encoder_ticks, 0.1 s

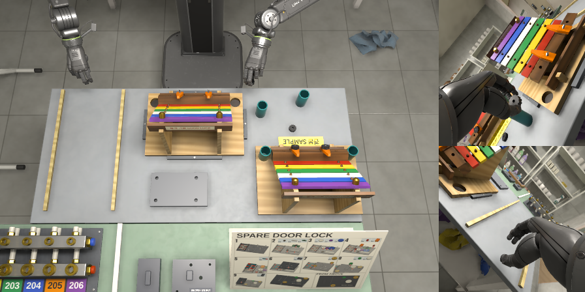R joints -17 72 -2 115 49 -40 22, 449 -373 91, 10 0 -100, 98 20 10, 30, tips 13 18 104, 20 61 105, 5 61 106, -8 34 56, -18 33 50. L joints 25 62 -55 127 0 -47 55, 484 193 115, 43 1 -90, -83 39 -39, 17, tips 12 -25 104, 20 -54 105, 5 -55 105, -8 -36 47, -18 -35 43. Torso joints 762. Base. Camera 1126 77 1246, -34 1 -94, 1 100 0
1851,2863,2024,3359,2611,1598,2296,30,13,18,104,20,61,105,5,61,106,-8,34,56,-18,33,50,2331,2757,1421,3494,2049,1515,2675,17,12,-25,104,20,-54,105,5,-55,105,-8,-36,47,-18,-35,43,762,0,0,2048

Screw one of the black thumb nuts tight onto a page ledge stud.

1851,2863,2024,3359,2611,1598,2296,30,13,18,104,20,60,105,5,61,105,-9,33,55,-18,33,49,2266,2618,1404,3481,1778,1490,2688,2,13,-40,100,19,-48,104,5,-46,102,-9,-36,47,-18,-35,43,762,0,0,2048
